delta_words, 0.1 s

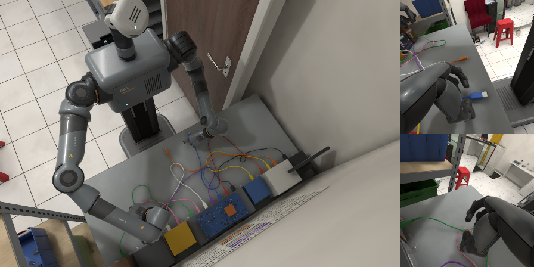R -188 1216 52, -8 97 -24, -83 6 55, 10, tips 17 28 107, 26 65 109, 6 44 75, -13 40 66. L 53 1319 477, -15 94 31, 75 -9 65, 12, tips 17 -27 107, 26 -66 109, 6 -44 75, -13 -40 67. Base. Camera 1342, 7 93 36, 100 -7 0

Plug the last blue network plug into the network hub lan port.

R right 0t500500500i500500500m500500500r500501500 L left 3 down 13 away 6 cw 1 close 1t500500500i500500500m500500500r500500500 B500500500
